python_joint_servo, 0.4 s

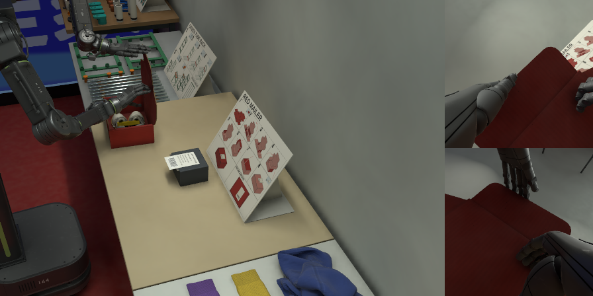R joints 15 44 -59 101 -84 -45 124, 528 -157 190, 85 18 -50, 49 11 87, 59, tips 13 4 104, 17 75 105, 3 76 105, -10 76 102, -23 77 91. L joints 95 16 -125 112 -1 -65 118, 530 -54 283, 50 -22 -84, -76 35 -55, 25, tips 46 -87 63, 22 -121 81, 4 -129 86, -15 -122 82, -33 -104 71. Torso joints 872. Base. Camera 28 -1821 1241, 37 71 -60, 90 -44 4
right.servo_j([0.260, 0.773, -1.022, 1.756, -1.463, -0.785, 2.170])
right.gripper.move(0.059)
right.move_thumb(0.013, 0.004, 0.104)
right.move_index(0.017, 0.075, 0.105)
right.move_middle(0.003, 0.076, 0.105)
right.move_ring(-0.010, 0.076, 0.102)
right.move_little(-0.023, 0.077, 0.091)
left.servo_j([1.660, 0.285, -2.190, 1.954, -0.020, -1.132, 2.062])
left.gripper.move(0.025)
left.move_thumb(0.046, -0.087, 0.063)
left.move_index(0.022, -0.121, 0.081)
left.move_middle(0.004, -0.129, 0.086)
left.move_ring(-0.015, -0.122, 0.082)
left.move_little(-0.033, -0.104, 0.071)
torso.move(0.872)
base.move(0.000, 0.000, 0.000)

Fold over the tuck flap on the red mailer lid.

right.servo_j([0.260, 0.775, -1.022, 1.750, -1.464, -0.783, 2.177])
right.move_thumb(0.013, 0.003, 0.104)
right.move_index(0.017, 0.076, 0.106)
right.move_ring(-0.010, 0.077, 0.102)
left.servo_j([1.549, 0.321, -2.180, 2.053, -0.109, -1.255, 2.029])
left.gripper.move(0.023)
left.move_thumb(0.046, -0.088, 0.063)
left.move_index(0.023, -0.121, 0.081)
left.move_little(-0.034, -0.103, 0.071)
